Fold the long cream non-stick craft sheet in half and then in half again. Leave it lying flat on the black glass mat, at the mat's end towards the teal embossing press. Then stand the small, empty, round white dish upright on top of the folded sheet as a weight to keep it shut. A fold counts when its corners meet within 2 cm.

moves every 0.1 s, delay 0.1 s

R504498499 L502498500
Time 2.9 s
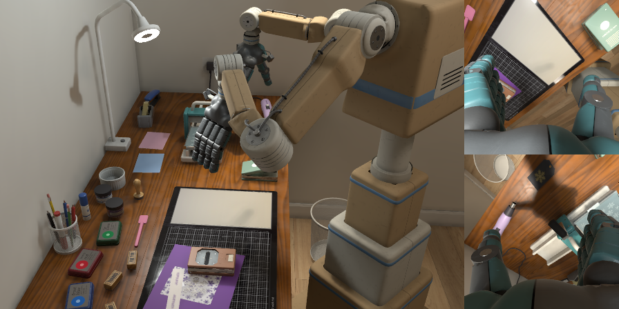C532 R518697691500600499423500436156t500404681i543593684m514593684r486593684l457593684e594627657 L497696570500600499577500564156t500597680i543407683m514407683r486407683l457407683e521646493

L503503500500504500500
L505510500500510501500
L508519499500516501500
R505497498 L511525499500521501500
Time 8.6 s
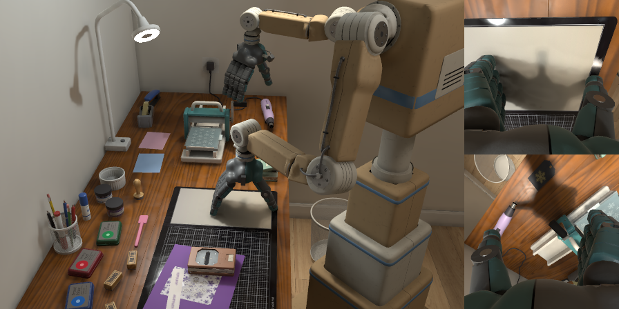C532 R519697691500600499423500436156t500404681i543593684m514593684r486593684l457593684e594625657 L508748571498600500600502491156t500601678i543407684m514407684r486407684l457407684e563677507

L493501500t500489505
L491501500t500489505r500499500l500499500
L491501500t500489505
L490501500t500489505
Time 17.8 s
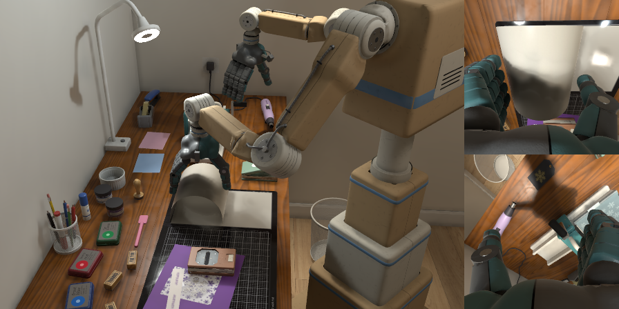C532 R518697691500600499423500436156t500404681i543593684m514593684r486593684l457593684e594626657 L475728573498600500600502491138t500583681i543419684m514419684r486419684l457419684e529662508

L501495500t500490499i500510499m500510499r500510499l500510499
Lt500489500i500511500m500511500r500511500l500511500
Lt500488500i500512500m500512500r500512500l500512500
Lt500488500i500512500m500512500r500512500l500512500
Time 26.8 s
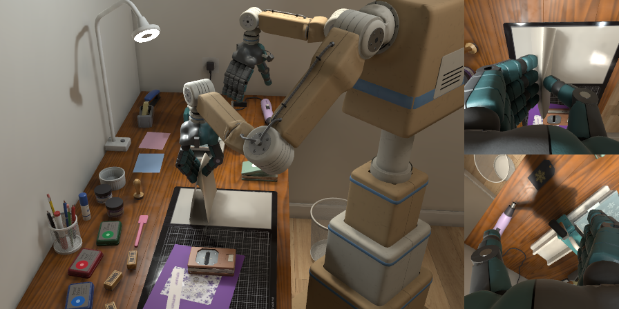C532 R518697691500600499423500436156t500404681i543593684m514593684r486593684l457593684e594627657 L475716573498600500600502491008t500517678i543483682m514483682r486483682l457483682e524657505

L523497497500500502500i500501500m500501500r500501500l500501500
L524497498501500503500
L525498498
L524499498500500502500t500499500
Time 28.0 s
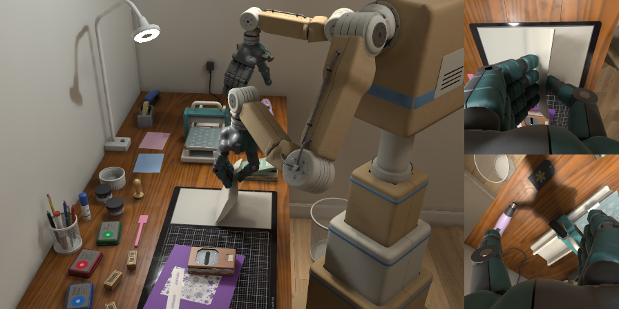C532 R519697691500600499423500436156t500404681i543593684m514593684r486593684l457593684e594626657 L504722570491600501599509492006t500516678i543484682m514484682r486484682l457484682e551669499

L516512499
L513512499
L508507499
hold
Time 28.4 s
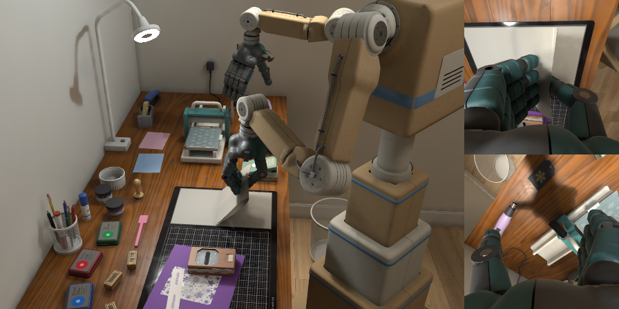C532 R519697691500600499423500436156t500404681i543593684m514593684r486593684l457593684e594626657 L509727570492600501599509491006t500516678i543484682m514484682r486484682l457484682e559673500

L501499500
hold
hold
L502505500
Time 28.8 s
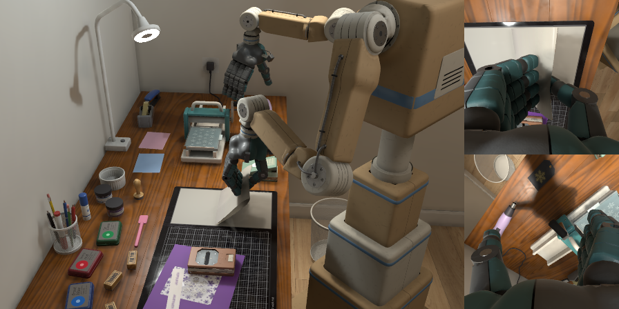C532 R518697691500600499423500436156t500404681i543593684m514593684r486593684l457593684e594626657 L509727570491600501599509491006t500516678i543484682m514484682r486484682l457484682e560673501

L503513500
L502518500
L500518500500500500500
L499517500500500499500
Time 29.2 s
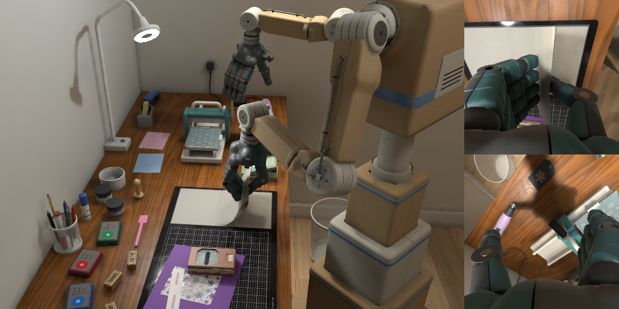C532 R519697691500600499423500436156t500404681i543593684m514593684r486593684l457593684e594626657 L509733570492600501599508491006t500516678i543484682m514484682r486484682l457484682e563675502

L498515500500500499500
L500510500t500501501
L502506499500500499500t500505502i500497501m500497501r500497501l500497501
L503504499t500507502i500495501m500495501r500495501l500495501
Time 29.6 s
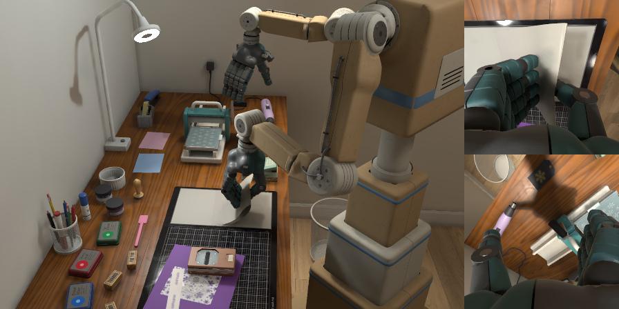C532 R518697691500600499423500436156t500404681i543593684m514593684r486593684l457593684e594626657 L509740570494600500599506491007t500517678i543484682m514484682r486484682l457484682e564676504

L503503500t500507502
L504503500500500499500t500508501i500495501m500495501r500495501l500495501
L504504500t500505500i500498500m500498500r500498500l500498500
L503503500t500506500i500495500m500495500r500495500l500495500
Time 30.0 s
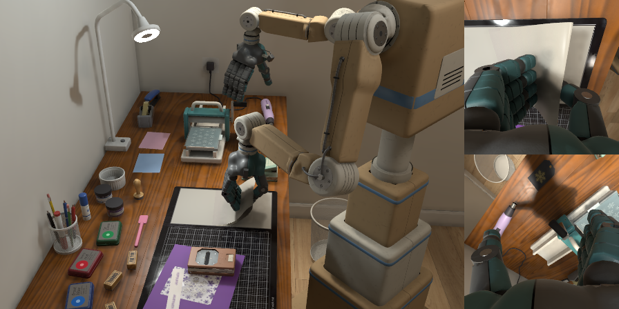C532 R519697691500600499423500436156t500404681i543593684m514593684r486593684l457593684e594626657 L510742570495600500599505491020t500524680i543478684m514478684r486478684l457478684e565676505

L503502499500500499500t500503500i500498500m500498500r500498500l500498500
L503502499t500506500i500494500m500494500r500494500l500494500
L503502499t500503500i500497500m500497500r500497500l500497500
L504501500500499499500t500506500i500494500m500494500r500494500l500494500
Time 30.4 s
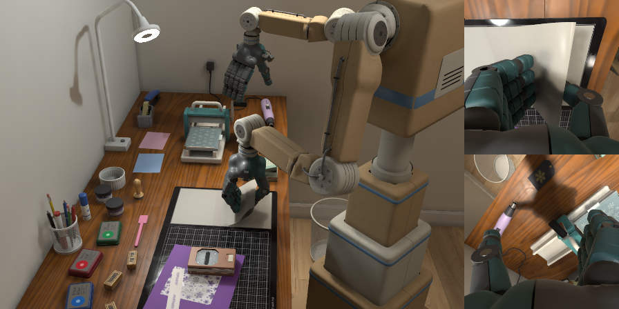C532 R519697691500600499423500436156t500404681i543593684m514593684r486593684l457593684e594626657 L511744570496600500600504491028t500528680i543475683m514475683r486475683l457475683e565676505

L504501500t500503500i500498500m500498500r500498500l500498500
L503500500500500499500t500506500i500495500m500495500r500495500l500495500
L503500499
hold
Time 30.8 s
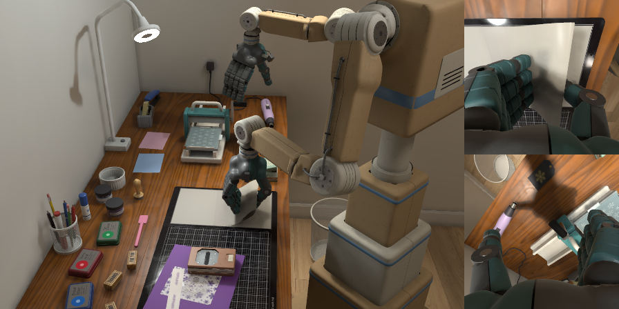C532 R519697691500600499423500436156t500404681i543593684m514593684r486593684l457593684e594626657 L512745570498600500600502492037t500533680i543470684m514470684r486470684l457470684e566676506

hold
L502498500
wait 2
L500500500500500498500t500499500
L499502501500500496500t500496499i500502500m500502500r500502500l500502500
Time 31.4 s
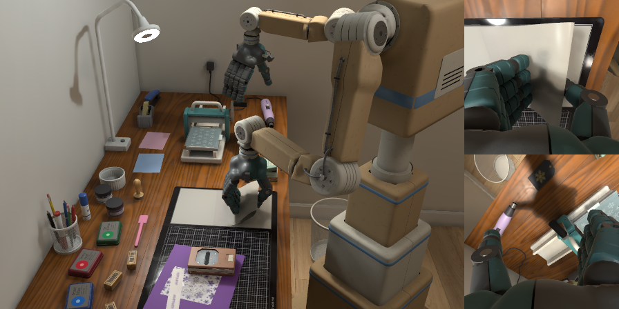C532 R519697691500600499423500436156t500404681i543593684m514593684r486593684l457593684e594626657 L512745570498600500600502492042t500535680i543468684m514468684r486468684l457468684e566676505

L497502501499500493500t500491498i500504499m500504499r500504499l500504499
L496501501499500491500t500487497i500506499m500506499r500506499l500506499
L496500501499500491500t500488497
L498499500500500492500t500490497i500505499m500505499r500505499l500505499
